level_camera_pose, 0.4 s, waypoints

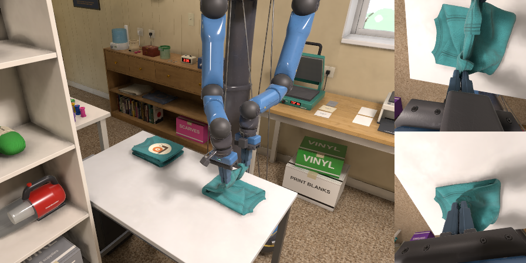R 122 698 930, 16 99 3, -77 10 62, 6. L 214 698 1044, 0 99 -16, -78 10 62, 7. Base. Camera 823, 1 47 88, 100 -2 0
R530675482516599503423510562006 L554675511500599484422510562007 B500500500

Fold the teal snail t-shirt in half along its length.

R530674483515599503422510562006 L553674512501599484422510562006 B514510500
